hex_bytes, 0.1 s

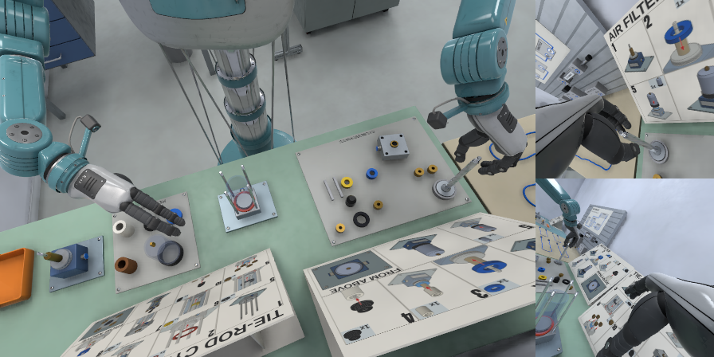R -236 465 169, 46 88 -11, 71 -44 -55, 96, tips 15 -12 123, 21 106 124, 4 106 125. L 346 530 271, 0 100 0, -83 0 55, 28, tips 15 -26 125, 21 -68 125, 4 -68 126. Base. Camera 669, -9 90 43, 99 10 0

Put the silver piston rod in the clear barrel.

80080080080080080000080080080080080080080080080080380180A800800800B5F800800800800800800800800800800800800
